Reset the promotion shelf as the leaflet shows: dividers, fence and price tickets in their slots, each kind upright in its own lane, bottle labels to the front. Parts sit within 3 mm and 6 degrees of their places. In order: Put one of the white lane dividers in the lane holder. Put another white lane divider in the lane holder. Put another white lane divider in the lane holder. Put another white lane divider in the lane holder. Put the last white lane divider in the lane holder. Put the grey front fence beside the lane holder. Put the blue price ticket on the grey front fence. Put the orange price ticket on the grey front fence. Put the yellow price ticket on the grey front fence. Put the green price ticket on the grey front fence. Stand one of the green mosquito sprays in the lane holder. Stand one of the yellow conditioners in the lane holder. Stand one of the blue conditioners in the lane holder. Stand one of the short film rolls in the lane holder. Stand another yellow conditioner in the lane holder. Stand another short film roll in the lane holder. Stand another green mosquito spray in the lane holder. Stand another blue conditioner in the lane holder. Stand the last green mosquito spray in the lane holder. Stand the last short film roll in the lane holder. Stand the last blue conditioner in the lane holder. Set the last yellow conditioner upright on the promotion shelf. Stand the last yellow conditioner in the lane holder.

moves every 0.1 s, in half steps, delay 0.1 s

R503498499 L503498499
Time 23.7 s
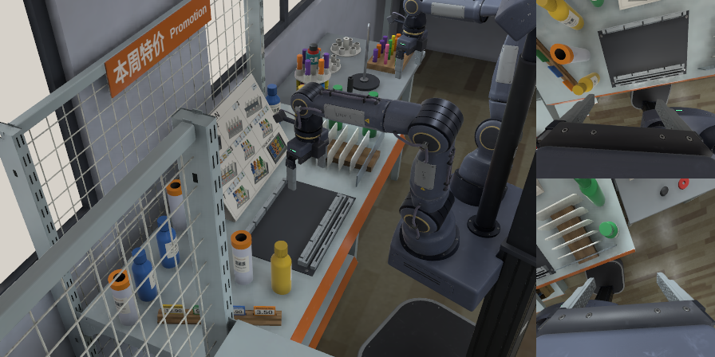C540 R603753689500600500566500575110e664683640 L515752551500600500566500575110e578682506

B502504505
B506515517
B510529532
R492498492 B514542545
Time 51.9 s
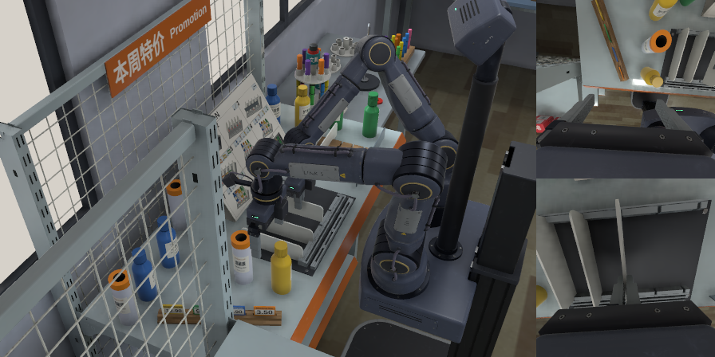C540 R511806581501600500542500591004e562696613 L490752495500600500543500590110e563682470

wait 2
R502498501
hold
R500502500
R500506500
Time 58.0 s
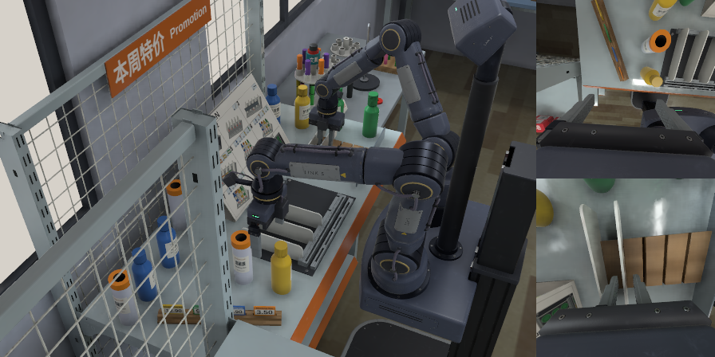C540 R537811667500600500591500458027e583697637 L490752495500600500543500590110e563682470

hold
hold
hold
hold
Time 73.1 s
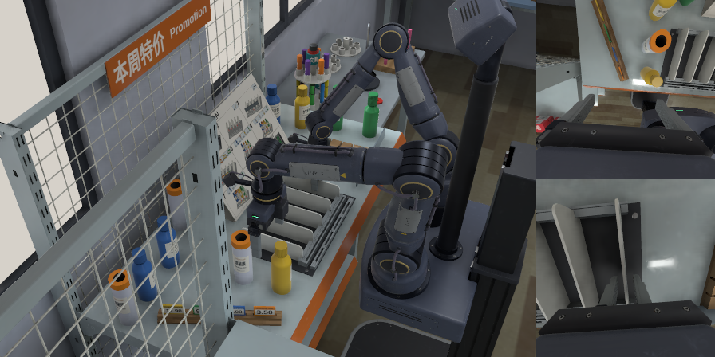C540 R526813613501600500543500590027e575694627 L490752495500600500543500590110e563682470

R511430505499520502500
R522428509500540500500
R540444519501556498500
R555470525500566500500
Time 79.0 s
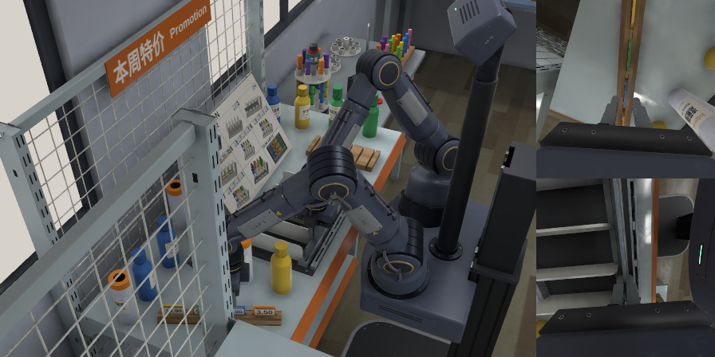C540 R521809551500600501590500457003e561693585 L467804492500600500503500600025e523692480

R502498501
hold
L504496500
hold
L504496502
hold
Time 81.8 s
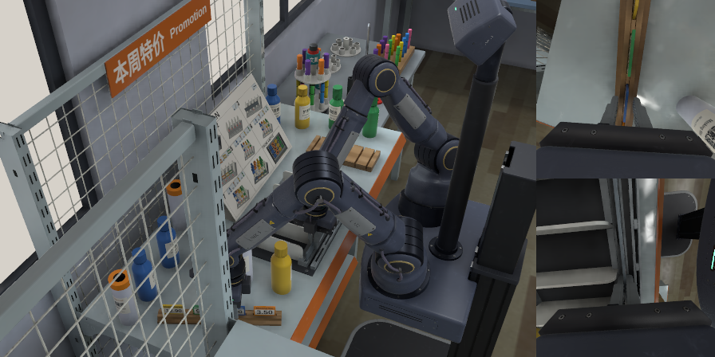C540 R521816551500600500590500457003e559695582 L467815492500600500502500600025e516696482

hold
hold
hold
hold
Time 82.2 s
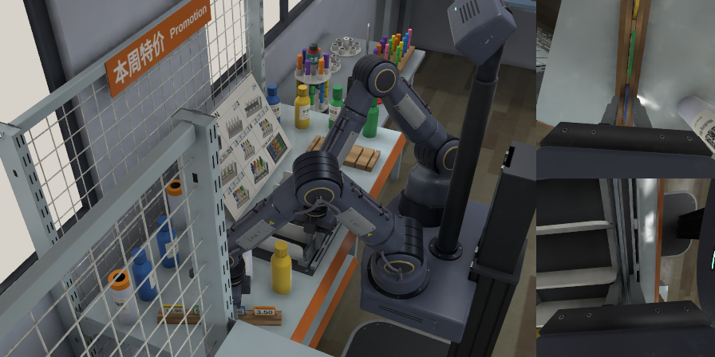C540 R521816551500600500590500457014e558695581 L467815492500600500502500600017e516696482

hold
hold
hold
hold
R502472501 L502470501
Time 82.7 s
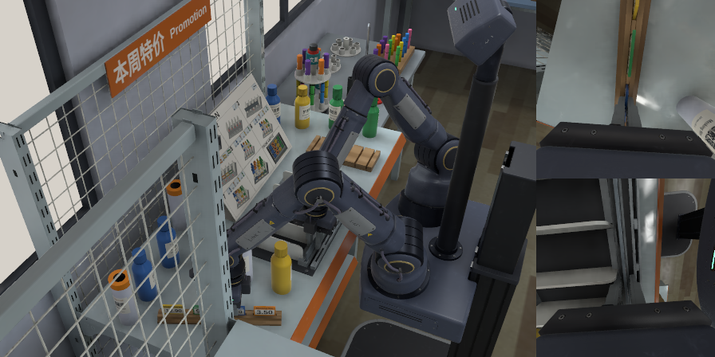C540 R521816551500600500590500457014e558695581 L467815492500600500502500600003e516696482

R503442503 L504440502500498500500
R506414507500496500500 L512410503500490500500
R506398516500490500500 L522396505498480499500
R510392534500482500500 L541396506498468499500
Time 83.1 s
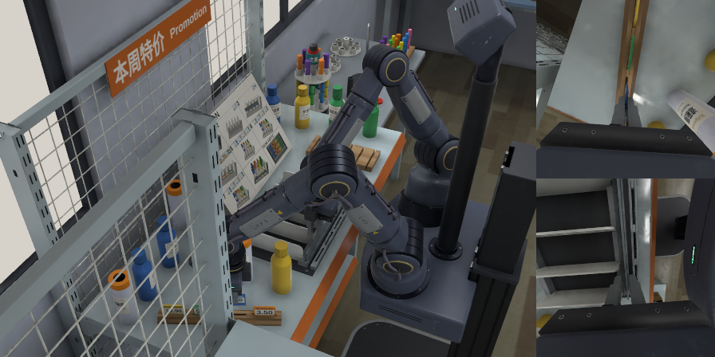C540 R521802552500600500591500459014e565690585 L468801492500600500497500600003e524691481

R513402557500476500500 L565410510500462500500
R516424580500472500500 L590434512501458498500
R521446600500472500500 L609460515501458498500
R525472612501472498500 L614484522501458498500
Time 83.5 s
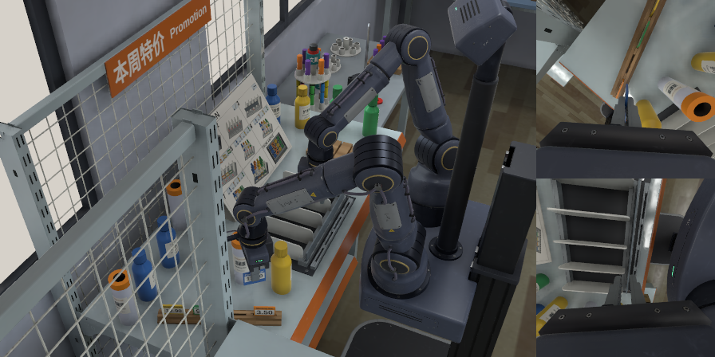C540 R524783566500600500597500477014e580683599 L484784494500600500468500595003e545683476

R525486617501472498500 L617500531501456498500
R525492617500472500500 L610508548500458500500
R523490616502472501500 L598510567500458500500
R523484616502472501500 L581514586501458498500
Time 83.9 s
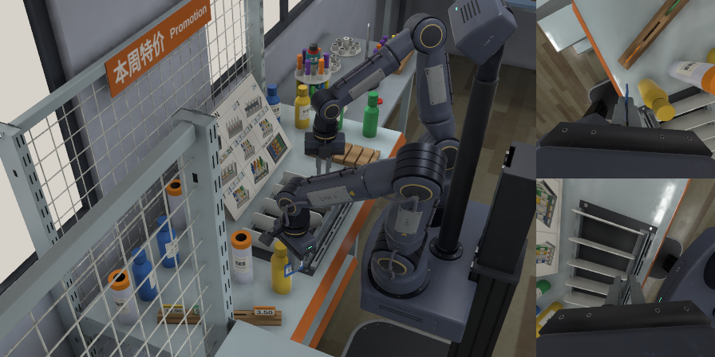C540 R529779591500600499600500498014e592682611 L508784503499600500440500580003e563682469

R523478616500472500500 L566518601501456498500
R524472614501472498500 L548520609501458498500
R523466611503470499500 L536526612503460499500
R522462609502470501500 L528540609503466499500
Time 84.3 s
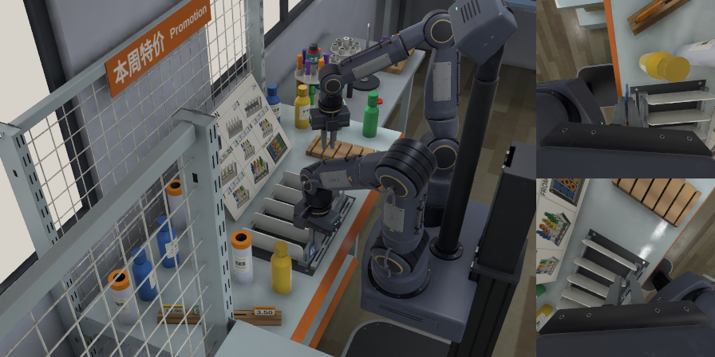C540 R534774617500600499598500519014e604682617 L521788525500600499417500556003e557682471

R523458607500472500500 L524556599503476499500
R523454607500472500500 L519574575502486501500
R522454604502472501500 L512584548502496501500
R522456598503476499500 L508574523
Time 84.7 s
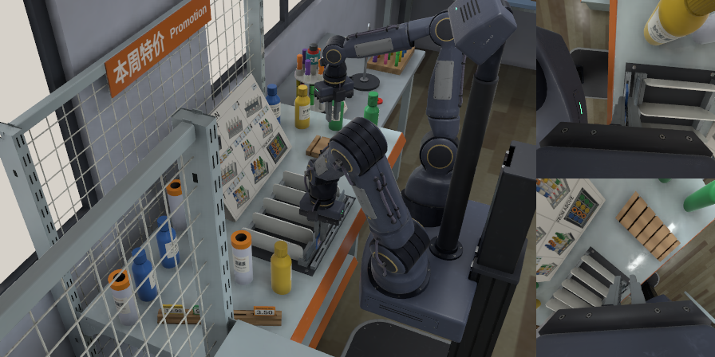C540 R539765641500600499592501540014e610682619 L525801543500600499409500542003e537683491

R521458591503482499500 L506554507
R515472569500490500500 L502526501
R511482546 L501508498
R506492522
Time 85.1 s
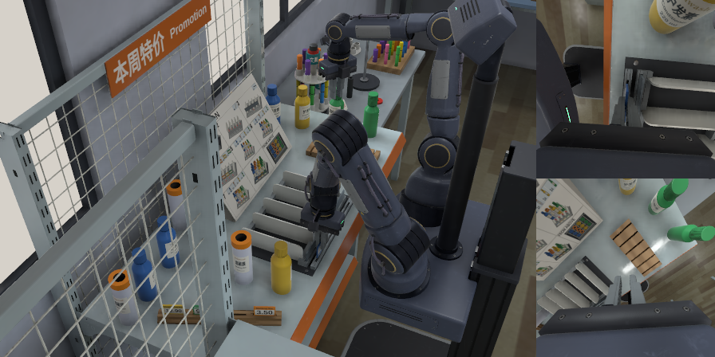C540 R542757659500600499586501550014e610683621 L525811545500600500410500543003e529686503

R502496505
hold
hold
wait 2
R500498494 L499502497
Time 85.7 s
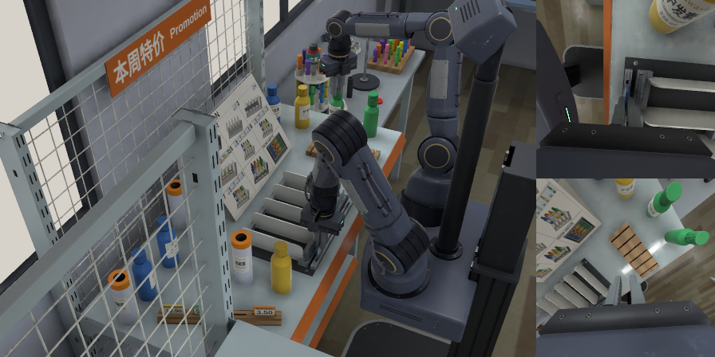C540 R543757661500600499587500550014e609683622 L525811545500600500410500543003e529686503

hold
hold
hold
L500504496
L498508495
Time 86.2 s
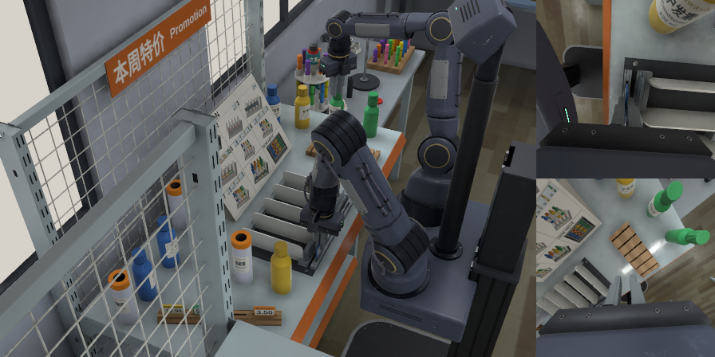C540 R543757660500600499586500550014e609683621 L525811545500600500410500543003e528687503

L500510496e488508502
L501510498e490508504
L501510498
L503512499
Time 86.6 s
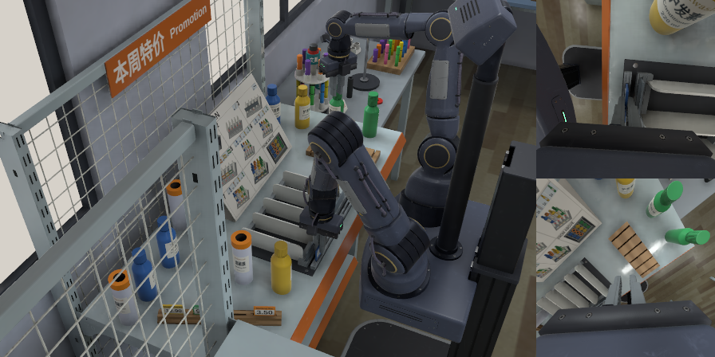C540 R543757660500600499587500550014e609683621 L525814544500600500410500543003e527688504

L503508499
hold
hold
L501502498
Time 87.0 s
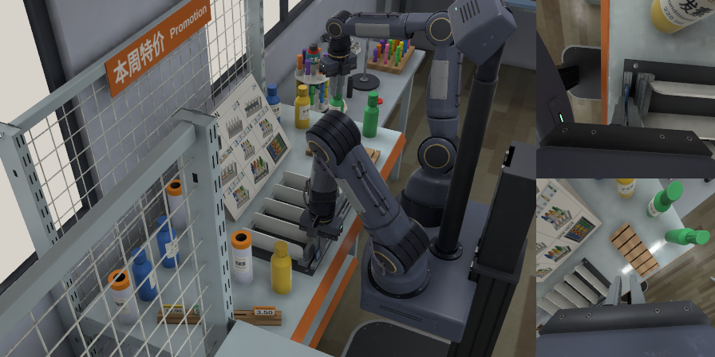C540 R543757660500600499587500550014e609683621 L525815544500600500410500543003e526688506

L501506498500500500511
hold
hold
L501500498
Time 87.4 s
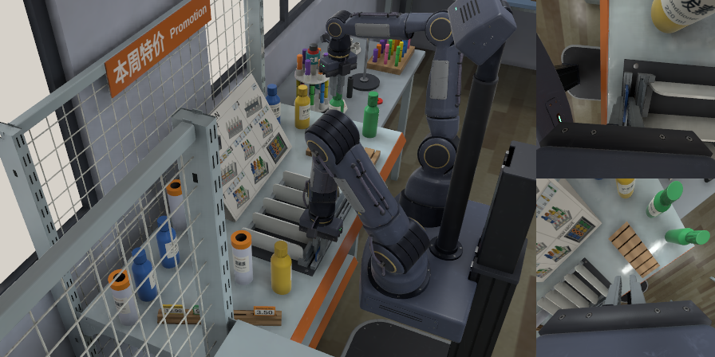C540 R543757660500600499587500550014e609683621 L525816544500600500410500543008e525689507

hold
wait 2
L503470499
L501438498500500500512
L500410496502508501500
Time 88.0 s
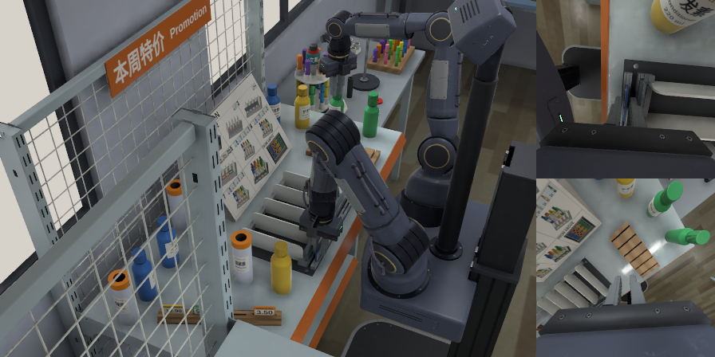C540 R543757660500600499587500550014e609683621 L525814545500600500410500543014e527688504

L499390493500516500500
L496380488500526500500
R501500498 L492380482500534500500
L487382469498540499500
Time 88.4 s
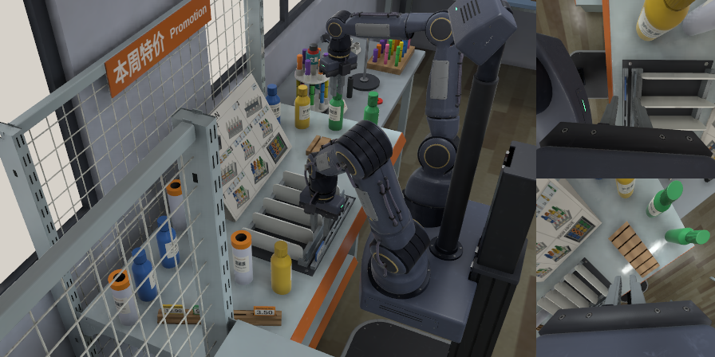C540 R543757660500600499587500550014e609683621 L524795544499600500413499550026e541682485

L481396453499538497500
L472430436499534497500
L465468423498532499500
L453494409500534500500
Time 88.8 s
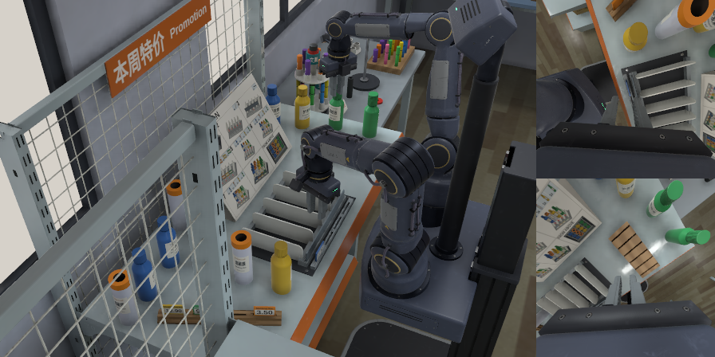C540 R543757660500600499587500550014e609683622 L520770534500600501433500574026e557682471

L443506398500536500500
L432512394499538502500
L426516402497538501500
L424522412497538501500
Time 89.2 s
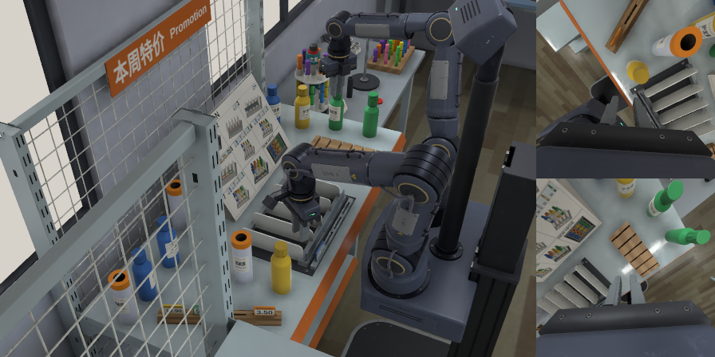C540 R543757660500600499587500550014e609683622 L507770513501600501455499589026e565683468

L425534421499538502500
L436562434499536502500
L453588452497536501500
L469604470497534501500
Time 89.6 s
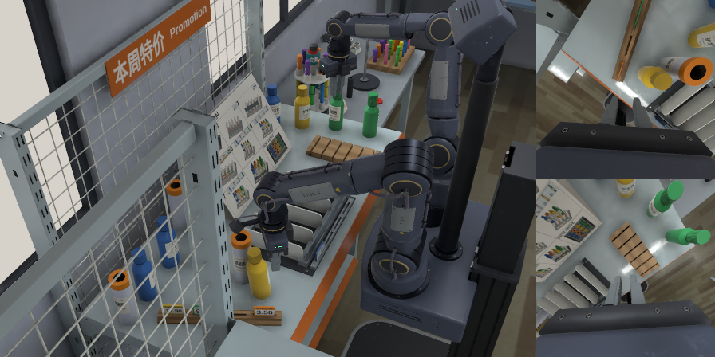C540 R543757660500600500587500550014e609683621 L492779496501600501482499598026e556682472

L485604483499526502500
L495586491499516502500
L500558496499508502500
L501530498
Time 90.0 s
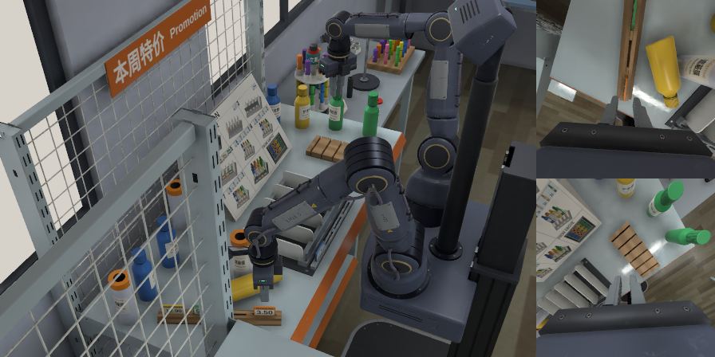C540 R542757660500600500587500550014e609683621 L487800492501600500502500600026e539685477

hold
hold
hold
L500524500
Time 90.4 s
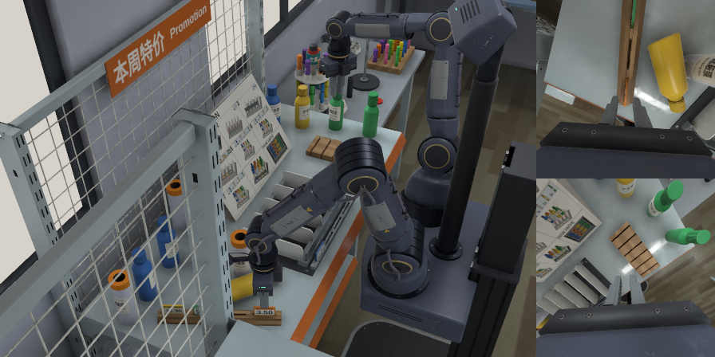C540 R543757660500600500587500550014e609683621 L487803491500600500503500600026e536686478

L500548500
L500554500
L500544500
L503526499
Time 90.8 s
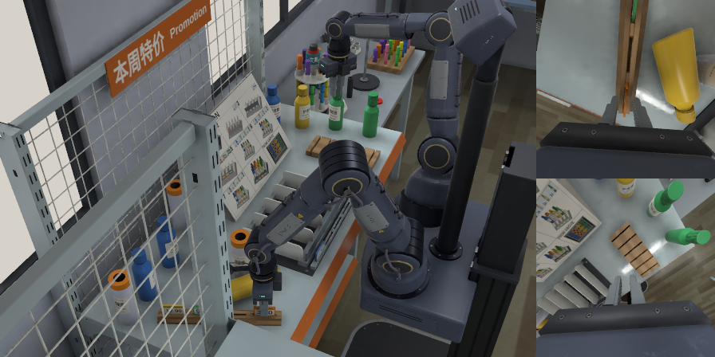C540 R542757660500600500587500550014e609683621 L486813492500600500503500600026e529689480

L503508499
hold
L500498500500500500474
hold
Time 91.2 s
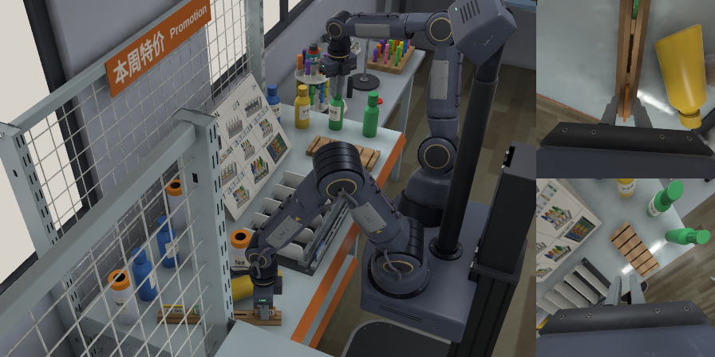C540 R543757660500600500587500550014e609683621 L487815491500600500503500600026e526690480

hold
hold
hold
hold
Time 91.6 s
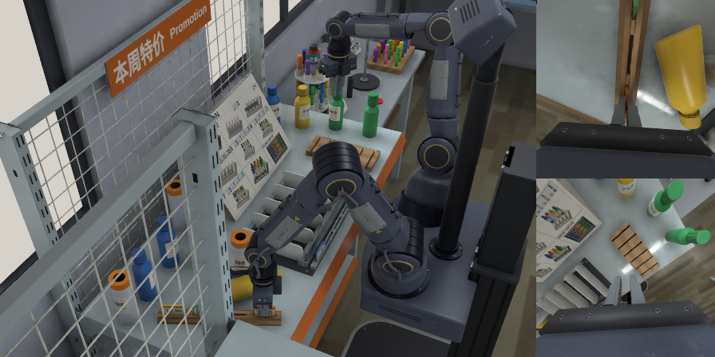C540 R543757660500600500587500550014e609683621 L486815492500600500503500600003e526690480

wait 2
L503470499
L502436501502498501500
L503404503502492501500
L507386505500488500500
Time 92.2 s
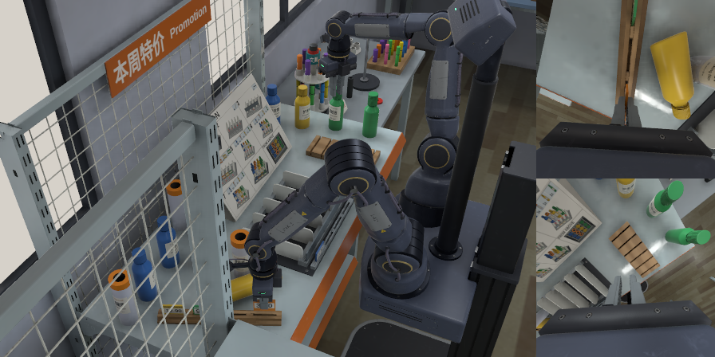C540 R542757660500600500587500550014e609683621 L486809492500600500502500600003e532687479

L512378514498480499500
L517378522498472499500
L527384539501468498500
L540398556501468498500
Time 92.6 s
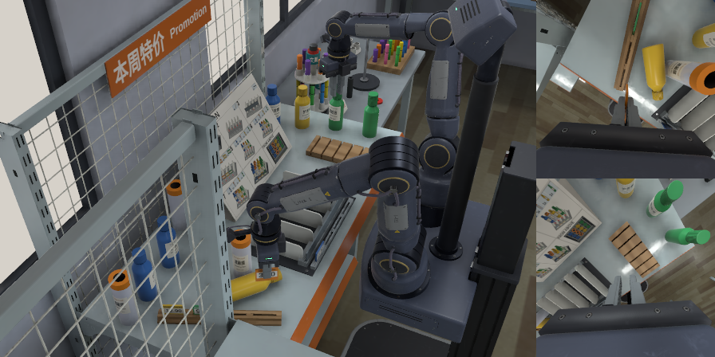C540 R543757660500600500587500550014e609683621 L489780496499600500484500599003e552682474

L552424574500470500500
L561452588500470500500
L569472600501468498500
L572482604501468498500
